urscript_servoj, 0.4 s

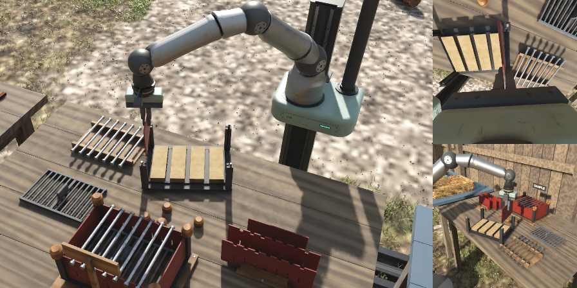R joints 31 45 -15 64 11 72 -69, 537 -411 228, 0 0 -100, 40 -92 0, 3. Torso joints 582. Base. Camera 1513 185 1189, -69 -25 -68, -37 93 3
servoj([0.5469, 0.7813, -0.2700, 1.1232, 0.1991, 1.2626, -1.2125])
rq_move(248)
set_torso([0.582])
set_base([0.000, 0.000, 0.0000])

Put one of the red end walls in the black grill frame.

servoj([0.5659, 0.8088, -0.2693, 1.1044, 0.2069, 1.2563, -1.2077])
rq_move(255)
set_base([0.000, 0.000, 0.0001])
